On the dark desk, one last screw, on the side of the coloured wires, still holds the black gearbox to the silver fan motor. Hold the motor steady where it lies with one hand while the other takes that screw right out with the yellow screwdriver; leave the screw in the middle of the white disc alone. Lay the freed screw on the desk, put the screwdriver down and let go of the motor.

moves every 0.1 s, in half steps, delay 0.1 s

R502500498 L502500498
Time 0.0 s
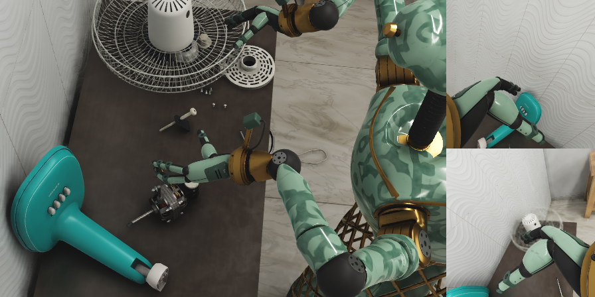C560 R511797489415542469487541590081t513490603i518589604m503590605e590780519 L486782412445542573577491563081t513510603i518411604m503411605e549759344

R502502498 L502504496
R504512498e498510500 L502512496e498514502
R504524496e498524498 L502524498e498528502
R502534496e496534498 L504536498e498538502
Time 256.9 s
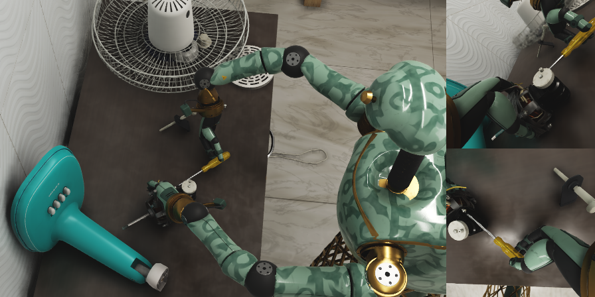C560 R506890468540538417472592528010t513527604i518549606m504550605e549834500 L475890438488599512560517422071t503501603i519416606m504419605e527838372

hold
R500500496
R498498494
R498500494
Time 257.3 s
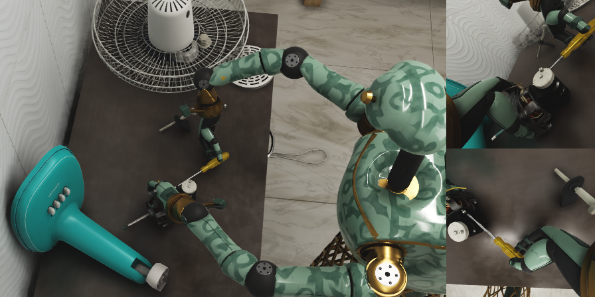C560 R505890468541538417472592528010t513527604i518549606m504550605e549834499 L475890438488599512560517422071t503501603i519416606m504419605e527838372

hold
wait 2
Rt503516495i499486494
hold
hold
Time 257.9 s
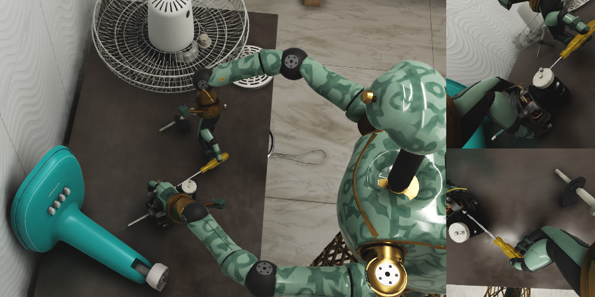C560 R505890468540538417472592528010t512527604i517549606m504550605e548835498 L475890438488599512560517422071t503501603i519416606m504419605e527838372

R500498496
R498498496504500502500
R498496494524500515500
R502492494545500531500
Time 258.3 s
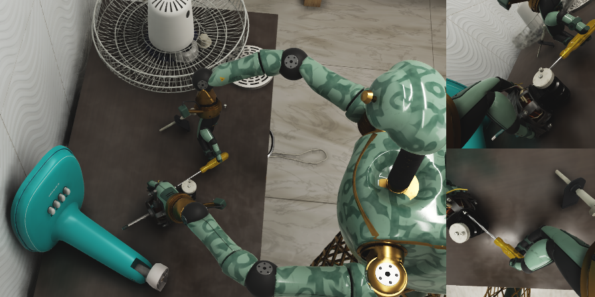C560 R505890467540539417471591529011t512526605i516549606m504550605e548834498 L475890438488599512560517422071t503501603i519416606m504419605e527838372

R504490492557502544500t505517495m499497499e532426515
R504490490564502548500e522420491
R506488488568502552500e507410456
R508490486570500554500e493412422
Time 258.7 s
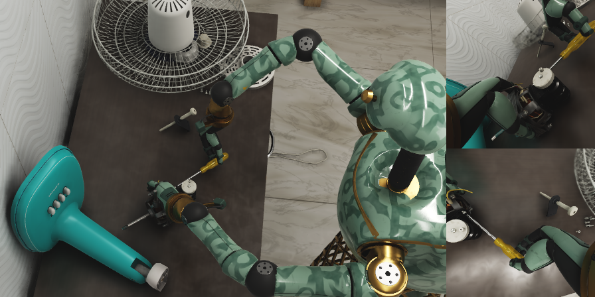C560 R505890467523578441450561561011t511526605i516549606m503550605e554819500 L475890438488599512560517422071t503500603i519416606m504419605e527838372

R510492486570500552500e477436399
R508494488563502546500
R506496494537500531500
R506500500510498510500
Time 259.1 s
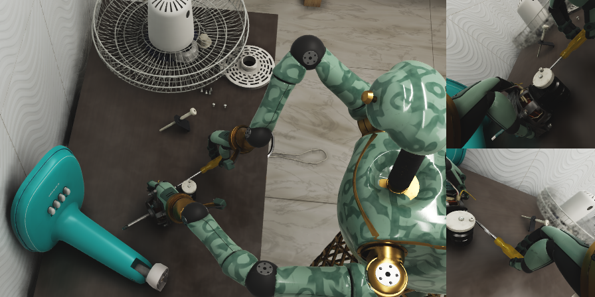C560 R505889467488599488438502578011t512526605i516549606m503549605e550804481 L475890438488599512560517422071t503500603i519416606m504419605e527838372

R504502506480500485500
R500504510459500469500
R496502508451498462500
R494502506449498462500
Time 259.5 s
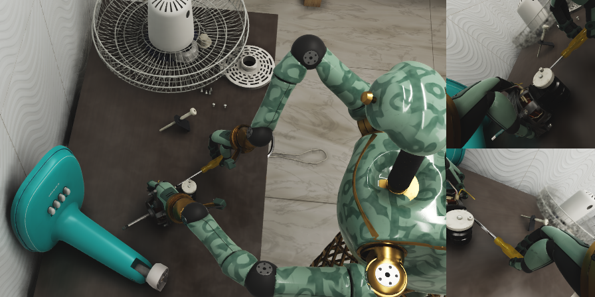C560 R506889467495597478438514577011t513526605i517549606m503549605e552805486 L475890438488599512560517422071t503500603i519416606m504419605e527838372

R496504504449498464500
R500506504453498466500
R500506504457498469500
R500506502459498469500
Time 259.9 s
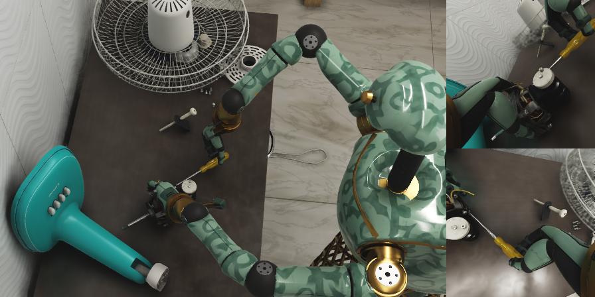C560 R505889468520580444448557563011t513526605i517549606m503549605e555815499 L475890438488599512560517422071t503501603i519416606m504419605e527838372

R500506502461498471500
R500506500463498475500
R500506500467500477500
R500504498471500479500
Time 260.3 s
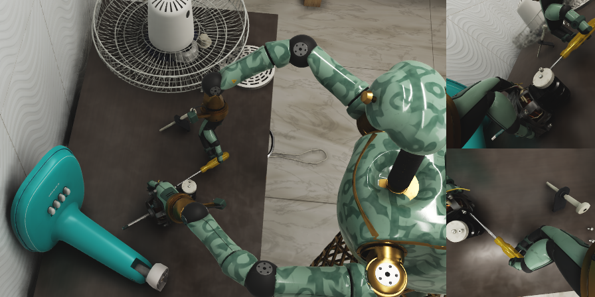C560 R505890468536554423463583541011t513526605i517549606m503549605e551828501 L475890438488599512560517422071t503501603i519416606m504419605e527838372

R498502496482498487500
R496500494498500498500
R500496494524502515500e512478512
R504494496545500531500
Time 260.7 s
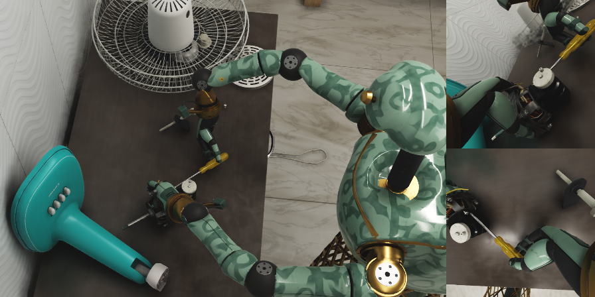C560 R504890467540539417472591529011t513526605i517549606m503549605e548834498 L475890438488599512560517422071t503501603i519416606m504419605e527838372

R504490496559500544500t502517494
R506490492564502548500
R508490488568502550500
R510492488570502550500e490418428
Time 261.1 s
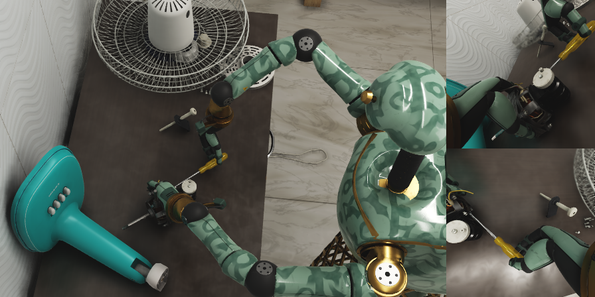C560 R504890467522578442449560562010t512526605i517549606m503549605e554819500 L475890438488599512560517422071t503501603i519416606m504419605e527838372

R510494490568500550500e475444409
R508496490560500548500e467474407
R506496494535500531500
R506498500508500508500
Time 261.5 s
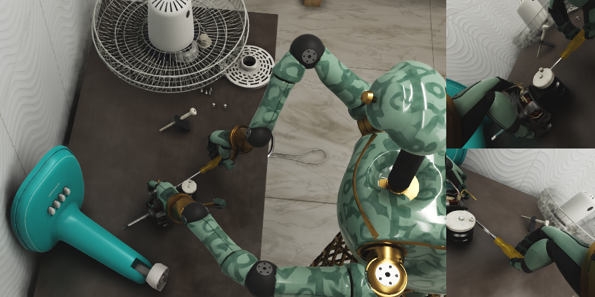C560 R505889467488599489437501578010t512526605i517549606m503549605e550805482 L475890438488599512560517422071t503500603i519416606m504419605e527838372

R504502508480502485500
R500504510459502469500
R496504508449500462500
R494502506447498464500
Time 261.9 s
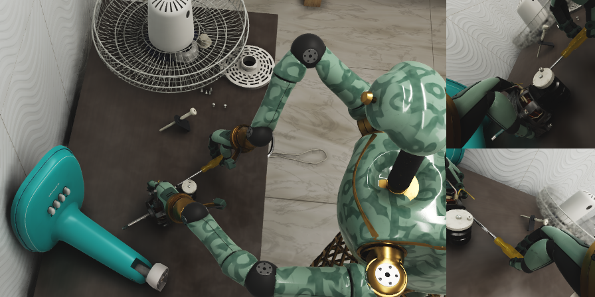C560 R506889468495598479438514578010t512526605i517549606m503549605e552806487 L475890438488599512560517422071t503500603i519416606m504419605e527838372

R496502504449498466500
R498504504453498466500
R498506502457498467500
R500508502459498469500
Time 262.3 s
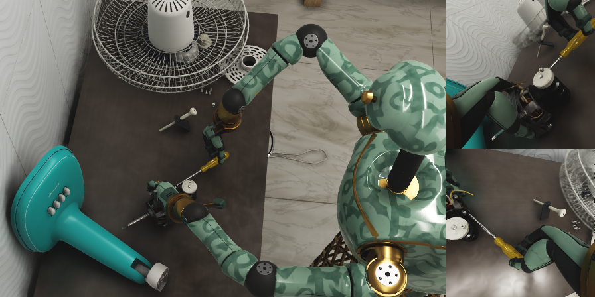C560 R505889468519580444448557563010t512526605i517549606m503549605e555816500 L475890438488599512560517422071t503500603i519416606m504419605e527838372

R500506500461498473500
R500506500463498475500
R500506500467498477500
R500504498471498479500
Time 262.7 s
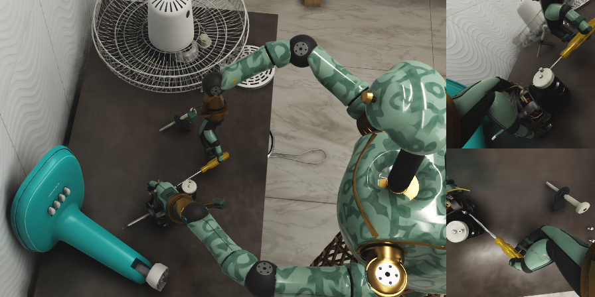C560 R505890468536553423463583541010t512526605i517549606m503549605e551828501 L475890438488599512560517422071t503501603i519416606m504419605e527838372

R498502496482500487500
R496500494500500498500
R498496494524500515500
R502494496545502531500
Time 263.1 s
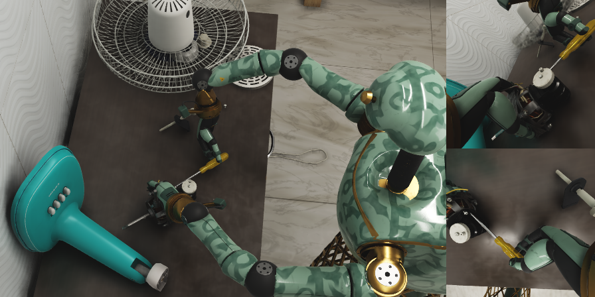C560 R505890467541538417472592529010t512526605i517549606m503549605e548834498 L475890438488599512560517422071t503501603i519416606m504419605e527838372

R506490496557502544500
R508488492564500548500
R508490488566500550500t501517494
R508492488566502550500
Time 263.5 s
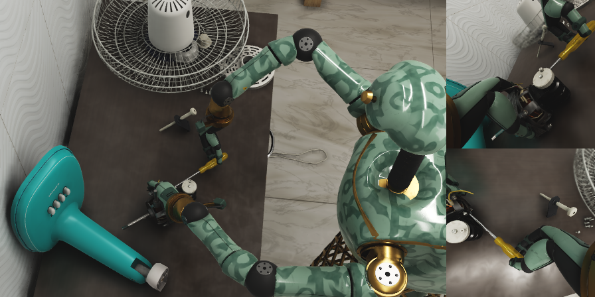C560 R504889467522578442449560561010t512526605i517549606m503549605e554817499 L475890438488599512560517422071t503500603i519416606m504419605e527838372

R510494490566502548500
R510496490563502546500e470470389
R508498492539500531500
R506500500
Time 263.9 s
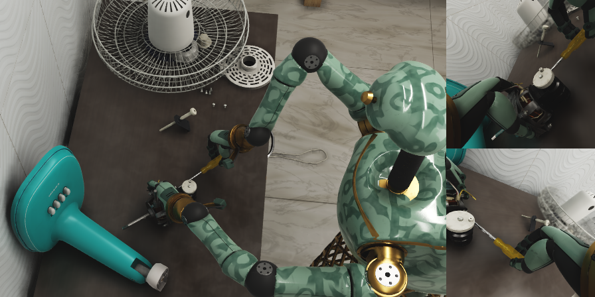C560 R505889467488599488437502578011t511526604i517549606m503550605e551802478 L475890438488599512560517422071t503500603i519416606m504419605e527838372

R504502508482502487500
R500502510459502469500
R496502508449500462500
R494502504447498464500
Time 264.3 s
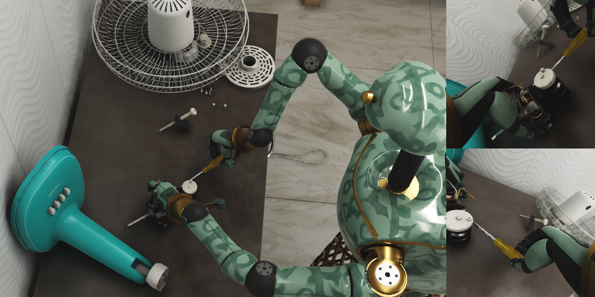C560 R506889468495598479438513578011t511526604i517549606m503550605e552802482 L475890438488599512560517422071t503500603i519416606m504419605e527838372

R494504504449498466500
R498506506453498466500
R500506504457498469500t504517494m501496498
R500506502459498469500
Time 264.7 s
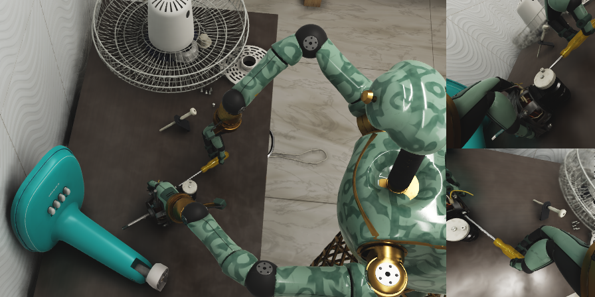C560 R505889468519581444448556564011t511526604i517549606m503550605e554814498 L475890438488599512560517422071t503500603i519416606m504419605e527838372

R500506500461498471500
R500506500463498475500
R500506500467498477500
R500504498471498479500
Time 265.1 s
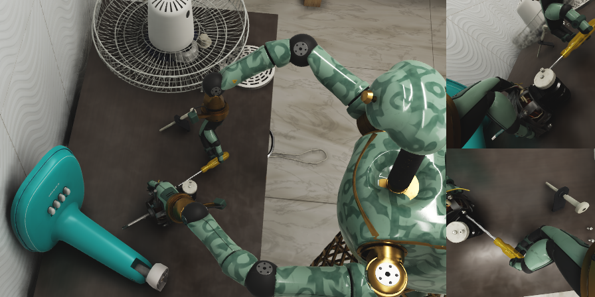C560 R505890468535554424463583542010t512526604i517549606m503550605e551827501 L475890438488599512560517422071t503501603i519416606m504419605e527838372

R502502498480500487500
hold
hold
hold
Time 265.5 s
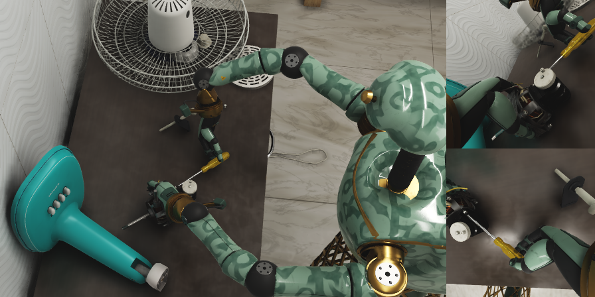C560 R505890468540538417472592528010t512526604i517549606m503550605e548834499 L475890438488599512560517422071t503501603i519416606m504419605e527838372

hold
R498500494
R494500494e490514490
R496500494500500500500e492514492
Re494508494
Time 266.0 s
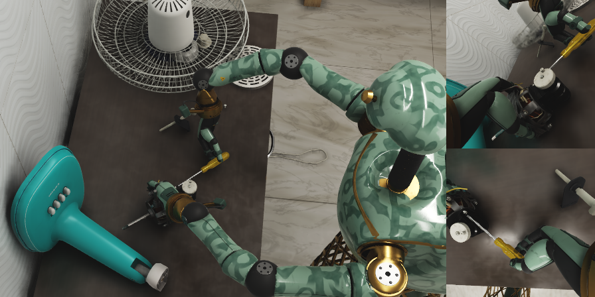C560 R505890468541539417472592529010t511526604i516549606m503550605e548834498 L475890438488599512560517422071t503500603i519416606m504419605e527838372

R498498494500500500500
hold
Rt505517495i501487495
hold
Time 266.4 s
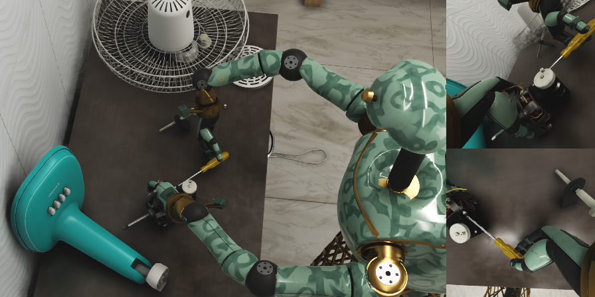C560 R505890468541538417472592529010t511526604i516549606m503550605e548835498 L475890438488599512560517422071t503500603i519416606m504419605e527838372

hold
R502498494i499488496
R504498496
R504500498t505518494
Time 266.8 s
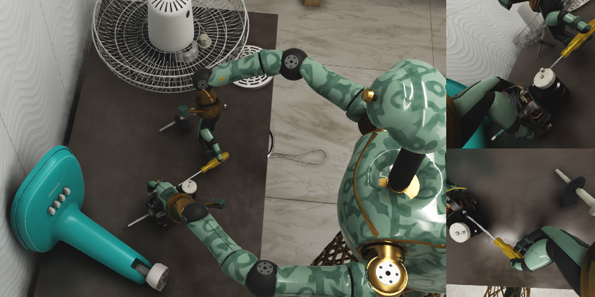C560 R505890468541538417472592528011t512526605i519549606m503550605e548835498 L475890438488599512560517422071t503500603i519416606m503419605e527838372

R504500500
R502500500
R502502500
hold
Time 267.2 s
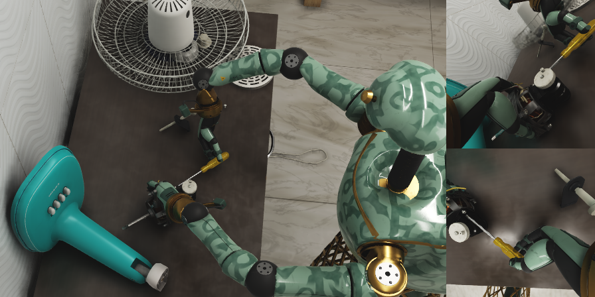C560 R505890468541538417472592528011t512526605i519549606m503550605e548835499 L475890438488599512560517422071t503501603i519416606m504419605e527838372

hold
hold
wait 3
R506500500
Rt505517494i498488495
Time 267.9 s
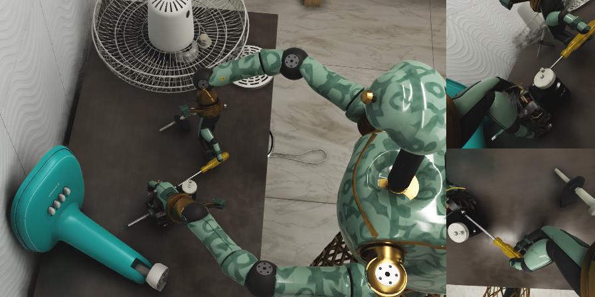C560 R505890468541538417472592528011t513526605i519549606m503550605e548835499 L475890438488599512560517422071t503501603i519416606m504419605e527838372

R502500500
hold
Ri499486495
hold
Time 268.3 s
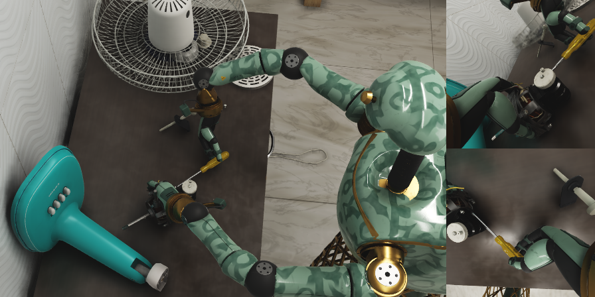C560 R505890469541538417472592528010t514527605i518550606m503549605e548835499 L475890438488599512560517422071t503501603i519416606m504419605e527838372

hold
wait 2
Rt502516495i499485494
hold
hold
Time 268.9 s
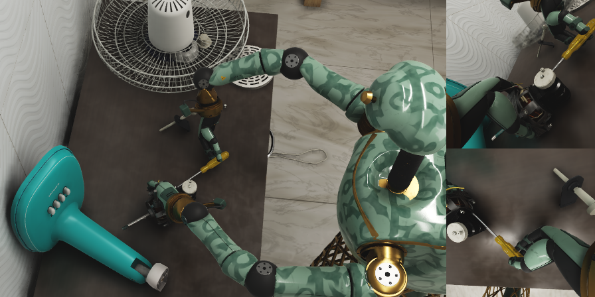C560 R505890469541538417472592529010t515527605i518550606m503549605e549835499 L475890438488599512560517422071t503501603i519416606m504419605e527838372

hold
hold
hold
Rt501517494i499486494m500497499
hold
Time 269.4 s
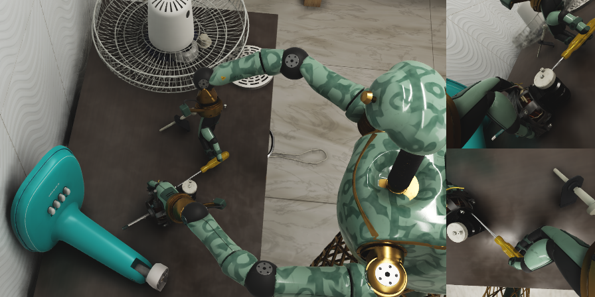C560 R505890469541538417472592529011t514526605i518549606m503549605e549835499 L475890438488599512560517422071t503501603i519416606m504419605e527838372

hold
hold
hold
hold
hold
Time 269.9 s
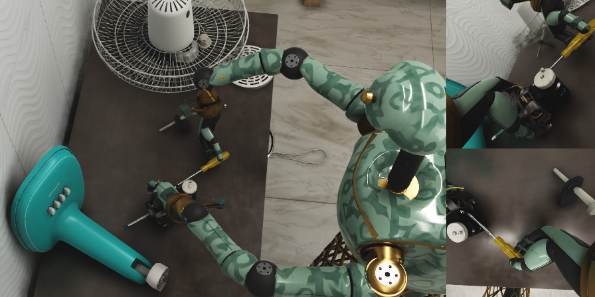C560 R505890469541538417472592529010t513526605i518549606m503550605e549835499 L475890438488599512560517422071t503501603i519416606m504419605e527838372

hold
R504498498500498500500
hold
R502496496500498500500
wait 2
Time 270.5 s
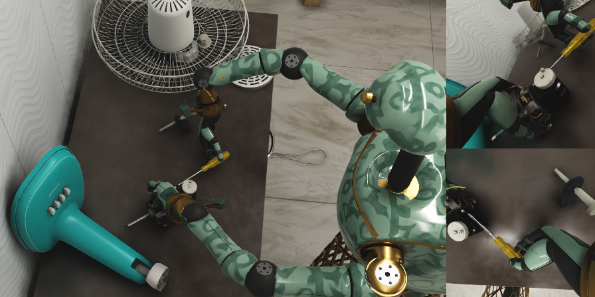C560 R505890468542538418472592528010t513526605i518549606m503550605e548835499 L475890438488599512560517422071t503501603i519416606m504419605e527838372

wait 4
R502500496
hold
R500500496
R498500496
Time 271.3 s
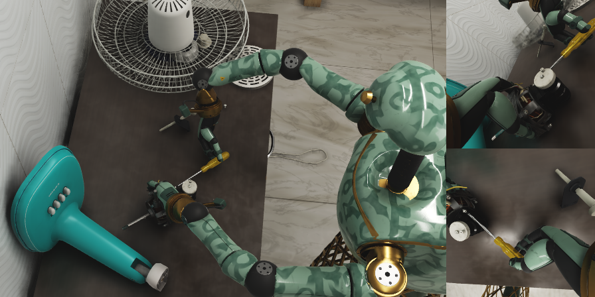C560 R505890468542538418472592528010t513526605i518549606m503550605e548835498 L475890438488599512560517422071t503501603i519416606m504419605e527838372

R498500496
R500498496
R502498496
hold
hold
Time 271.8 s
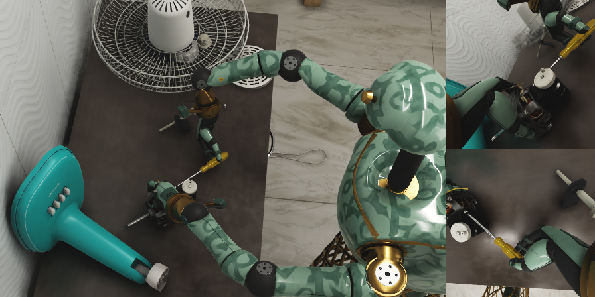C560 R505890468542538418472592528010t512526605i518549606m503550605e547835498 L475890438488599512560517422071t503501603i519416606m504419605e527838372

Rt504517494i499487495
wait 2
R500500496
R498500494504500504500
R500496494523500517500
R502492494543502531500
R502488492557502542500
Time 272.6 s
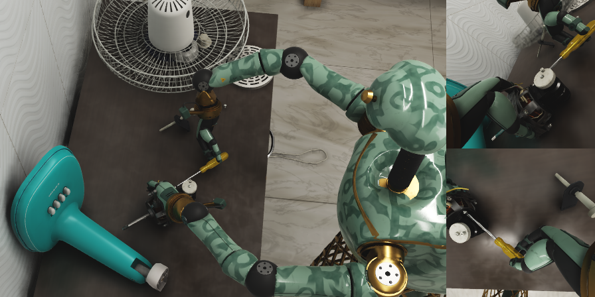C560 R504890468540546421467588535011t512526604i517549606m503550605e549832499 L475890438488599512560517422071t503501603i519416606m504419605e527838372

R504488490564500548500
R506488488568500552500
R506490486570500554500
R508492486570500552500e479434395
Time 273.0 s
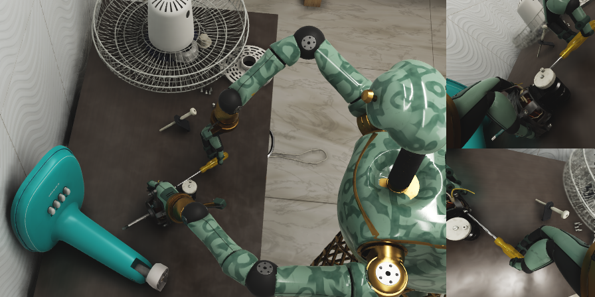C560 R505889467516587453443547568010t512526604i517549606m503550605e554813496 L475890438488599512560517422071t503501603i519416606m504419605e527838372

R508494488562500548500
R506496492537500531500
R506498500508500510500
R502502506480500485500
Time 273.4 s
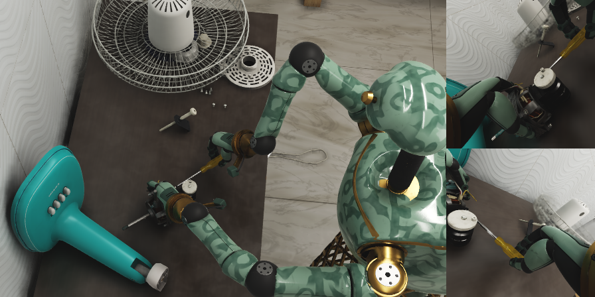C560 R505889467485599493437495577011t512526604i517549606m503550605e550804478 L475890438488599512560517422071t503500603i519416606m504419605e527838372

R498504508461500469500
R496502508451498464500
R496502506449498464500
R496504504451498464500
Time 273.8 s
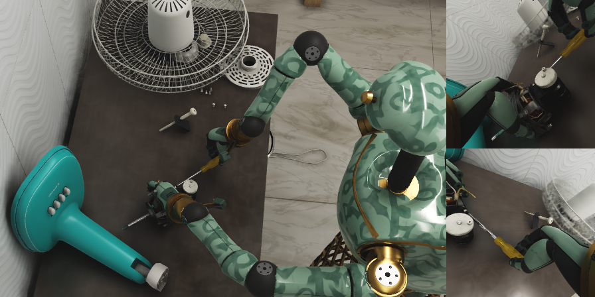C560 R505889468503595469438526574011t513526604i517549606m503550605e553805488 L475890438488599512560517422071t503501603i519416606m504419605e527838372

R498506504453498464500
R500506504455498467500
R500506502459498469500
R500506500461498473500
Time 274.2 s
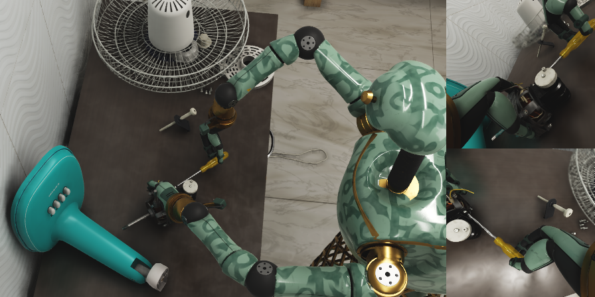C560 R505889468526574438450565557010t512526604i517549606m503550605e554819500 L475890438488599512560517422071t503501603i519416606m504419605e527838372

R500506500463500475500
R500506500467500475500
R500504498471498479500
R498502496482500487500
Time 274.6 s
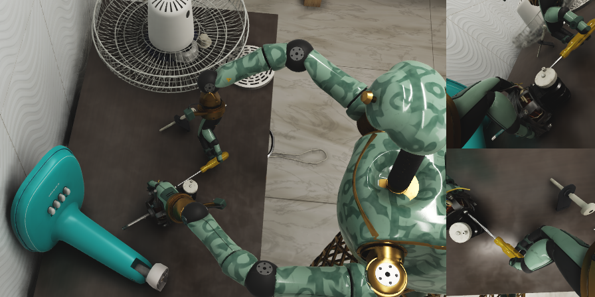C560 R505890468539547421466587535010t513526604i517549606m503550605e549831500 L475890438488599512560517422071t503501603i519416606m504419605e527838372

R496500494500500498500e492516490
R498496494523500517500
R500494494545502531500t506517495m500496498
R502490492559502544500
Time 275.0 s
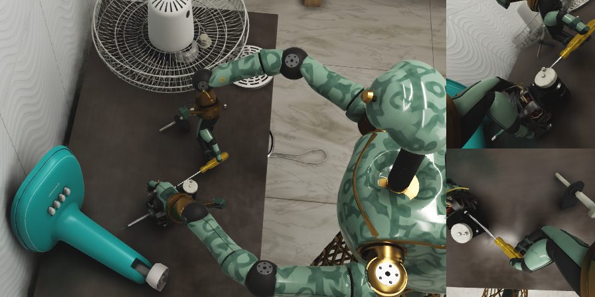C560 R505890468540546421467588534010t512526604i517549606m503550605e549833499 L475890438488599512560517422071t503501603i519416606m504419605e527838372

R504488490566502550500
R504488488568500554500
R506488486570500554500
R508490486570500552500
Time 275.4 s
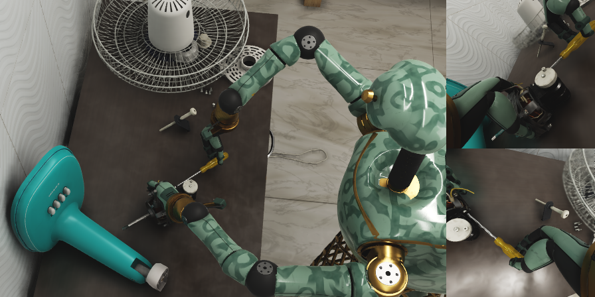C560 R505890468516587453443547568011t512526605i517549606m503550605e554814497 L475890438488599512560517422071t503501603i519416606m503419605e527838372

R508494486562500550500
R506496492537498533500
R506498498508498510500
R504500504480500485500e515502539
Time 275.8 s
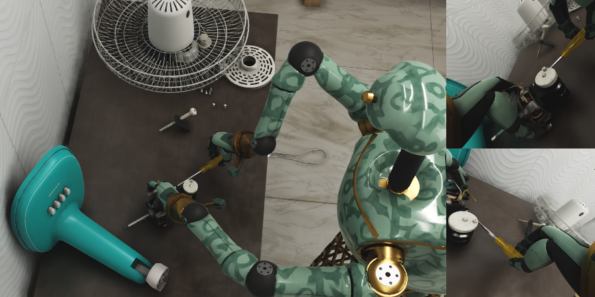C560 R505889467484599494436495577011t512526605i517549606m503550605e549804479 L475890438488599512560517422071t503500603i519416606m504419605e527838372

R500502508459500469500
R496502508449500462500
R496502506449498462500
R496504504451498464500
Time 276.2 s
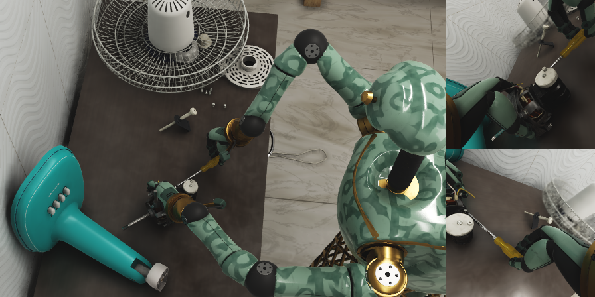C560 R505889468503595469439526575011t513526605i517549606m503550605e554806490 L475890438488599512560517422071t503501603i519416606m504419605e527838372

R498506504453498466500
R500506502455498469500
R500506502459498471500
R500506502461500471500
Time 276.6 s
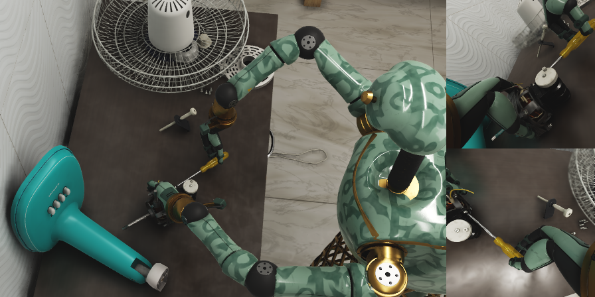C560 R505889468526574438450565557011t513526605i517549606m503550605e554819501 L475890438488599512560517422071t503501603i519416606m504419605e527838372

R500506500463500473500t503517494
R500506498467498477500
R500506498471498479500
R500502498482500487500
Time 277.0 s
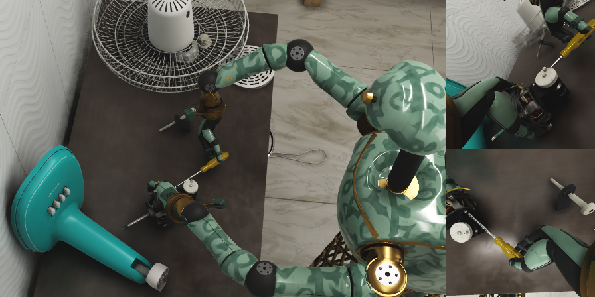C560 R505890468539547421466587535010t513526605i517549606m503550605e550831500 L475890438488599512560517422071t503501603i519416606m504419605e527838372

R502500498
hold
hold
hold
R498500496
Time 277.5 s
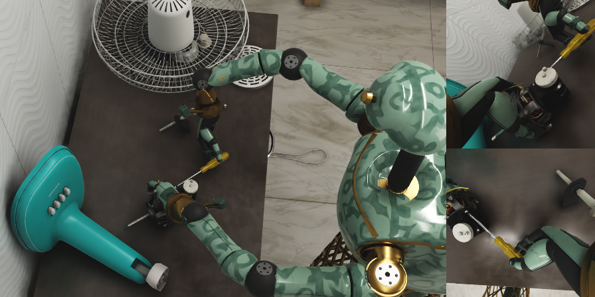C560 R505890468542538417471592528010t513526605i517549606m503550605e548835498 L475890438488599512560517422071t503501603i519416606m504419605e527838372

R496500494
hold
hold
hold
hold
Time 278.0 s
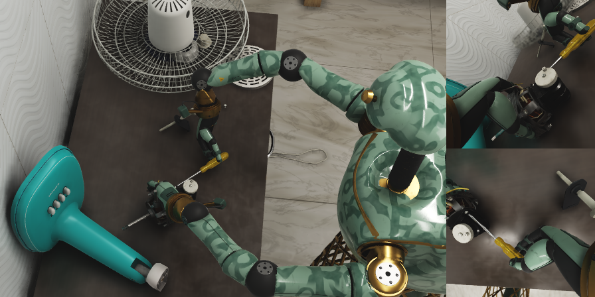C560 R505890468542538418471592528010t512526605i517549606m503550605e547835497 L475890438488599512560517422071t503501603i518416606m503419605e527838372

hold
R500496496524500515500
R500492494547502532500
R502488492559502544500
R504488490564500550500e524418493
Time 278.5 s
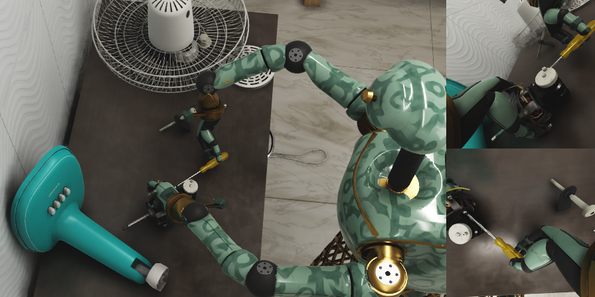C560 R504890468536556426462582543011t511526605i517549606m503550605e550828500 L475890438488599512560517422071t503501603i519416606m503419605e527838372

R506488486568500552500
R506490486570500554500
R508492488568500552500
R508494486562500548500e471470399
